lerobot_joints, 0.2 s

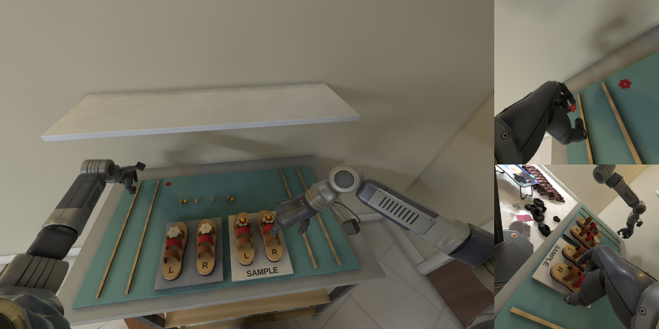R joints 51 71 -90 99 101 -70 -57, 399 -100 139, 0 0 -100, -17 99 0, 43, tips 15 7 125, 15 87 125, 7 43 74, -10 40 66, -22 39 59. L joints 56 58 -62 52 42 -53 11, 617 495 57, 0 0 -100, -94 -34 0, 19, tips 17 -23 106, 17 -71 107, 6 -43 75, -10 -40 66, -21 -39 59. Torso joints 603. Base. Camera 117 5 670, 73 4 -68, 5 -100 0
{"right_j1.pos": 51.1, "right_j2.pos": 71.2, "right_j3.pos": -90.4, "right_j4.pos": 99.3, "right_j5.pos": 101.2, "right_j6.pos": -70.4, "right_j7.pos": -56.5, "right_grip.pos": 45, "right_thumb_x.pos": 14.8, "right_thumb_y.pos": 7.2, "right_thumb_z.pos": 124.7, "right_index_x.pos": 14.8, "right_index_y.pos": 86.5, "right_index_z.pos": 125.4, "right_middle_x.pos": 6.6, "right_middle_y.pos": 43.5, "right_middle_z.pos": 73.8, "right_ring_x.pos": -10.0, "right_ring_y.pos": 40.3, "right_ring_z.pos": 66.2, "right_little_x.pos": -21.7, "right_little_y.pos": 38.6, "right_little_z.pos": 59.0, "left_j1.pos": 55.6, "left_j2.pos": 57.7, "left_j3.pos": -61.8, "left_j4.pos": 52.2, "left_j5.pos": 41.7, "left_j6.pos": -52.9, "left_j7.pos": 11.0, "left_grip.pos": 20, "left_thumb_x.pos": 16.6, "left_thumb_y.pos": -23.2, "left_thumb_z.pos": 106.2, "left_index_x.pos": 16.9, "left_index_y.pos": -70.5, "left_index_z.pos": 107.4, "left_middle_x.pos": 6.0, "left_middle_y.pos": -43.4, "left_middle_z.pos": 74.6, "left_ring_x.pos": -10.0, "left_ring_y.pos": -40.2, "left_ring_z.pos": 66.0, "left_little_x.pos": -21.3, "left_little_y.pos": -39.3, "left_little_z.pos": 59.5, "t1.pos": 603.3, "forward.pos": 0.0, "left.pos": 0.0, "turn_left.pos": 0.0}

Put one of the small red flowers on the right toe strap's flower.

{"right_j1.pos": 51.2, "right_j2.pos": 71.2, "right_j3.pos": -90.3, "right_j4.pos": 99.3, "right_j5.pos": 101.2, "right_j6.pos": -70.4, "right_j7.pos": -56.5, "right_grip.pos": 44, "right_thumb_x.pos": 14.7, "right_thumb_y.pos": 6.6, "right_thumb_z.pos": 124.7, "right_index_x.pos": 14.8, "right_index_y.pos": 86.5, "right_index_z.pos": 125.4, "right_middle_x.pos": 6.6, "right_middle_y.pos": 43.5, "right_middle_z.pos": 73.9, "right_ring_x.pos": -10.0, "right_ring_y.pos": 40.2, "right_ring_z.pos": 66.3, "right_little_x.pos": -21.4, "right_little_y.pos": 38.7, "right_little_z.pos": 59.1, "left_j1.pos": 49.4, "left_j2.pos": 61.4, "left_j3.pos": -59.5, "left_j4.pos": 38.3, "left_j5.pos": 41.4, "left_j6.pos": -48.1, "left_j7.pos": 13.7, "left_grip.pos": 20, "left_thumb_x.pos": 16.3, "left_thumb_y.pos": -23.3, "left_thumb_z.pos": 106.3, "left_index_x.pos": 17.0, "left_index_y.pos": -70.6, "left_index_z.pos": 107.2, "left_middle_x.pos": 5.9, "left_middle_y.pos": -43.4, "left_middle_z.pos": 74.7, "left_ring_x.pos": -10.0, "left_ring_y.pos": -40.1, "left_ring_z.pos": 65.8, "left_little_x.pos": -21.0, "left_little_y.pos": -39.3, "left_little_z.pos": 59.5, "t1.pos": 603.2, "forward.pos": 0.0, "left.pos": 0.1, "turn_left.pos": 0.0}
